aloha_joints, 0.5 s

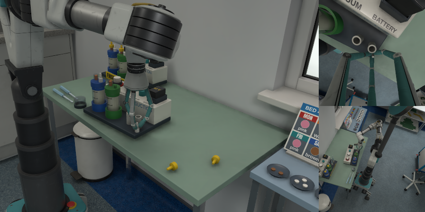R joints 88 79 -111 133 -108 74 -45, 283 -277 847, 0 0 -100, 21 -98 0, 5, tips 0 -5 199, 9 6 199, -9 6 200. Torso joints 381. Base. Camera -241 -1096 1394, 55 72 -44, 80 -59 3
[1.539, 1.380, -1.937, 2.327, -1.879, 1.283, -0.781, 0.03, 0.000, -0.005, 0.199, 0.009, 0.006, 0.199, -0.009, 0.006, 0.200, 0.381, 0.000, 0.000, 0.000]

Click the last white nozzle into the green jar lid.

[1.576, 1.402, -1.904, 2.356, -1.831, 1.330, -0.786, 0.00, 0.000, 0.005, 0.196, -0.003, -0.002, 0.194, 0.004, -0.001, 0.194, 0.381, 0.000, 0.000, 0.000]
